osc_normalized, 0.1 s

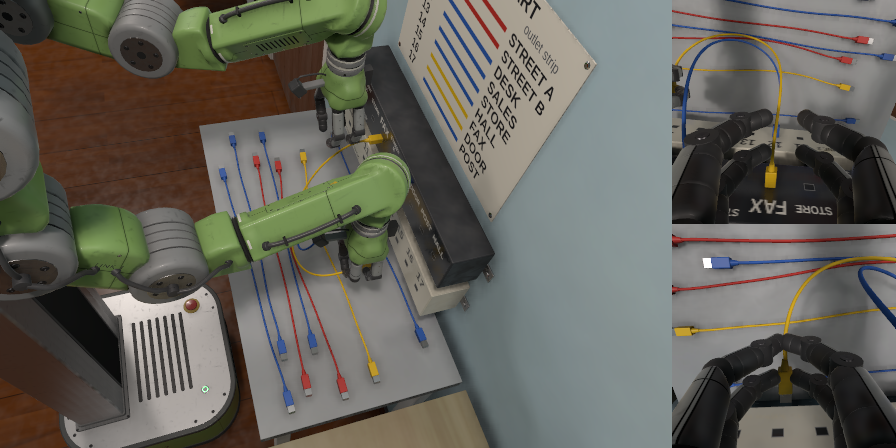R 487 -154 117, -1 0 -100, 3 100 0, 0, tips 18 -5 147, 18 4 146, -18 12 146, -18 -11 146. L 498 50 260, 1 0 -100, -7 100 0, 21, tips 19 19 147, 18 -18 147, -18 -19 147, -18 19 147. Base. Camera 254 -530 925, 23 49 -84, 95 -29 10

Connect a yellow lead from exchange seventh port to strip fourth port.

[0.044, 0.072, 0.004, 0.001, -0.004, 0.006, 1.00, 0.000, 0.000, 0.000, 0.000, 0.000, 0.000, 0.000, 0.000, 0.000, 0.000, 0.000, 0.000, -0.046, 0.045, -0.051, -0.005, 0.000, 0.109, 0.67, 0.000, 0.000, 0.000, 0.000, 0.000, 0.000, 0.000, 0.000, 0.000, 0.000, 0.000, 0.000, 0.000, 0.000, 0.000]
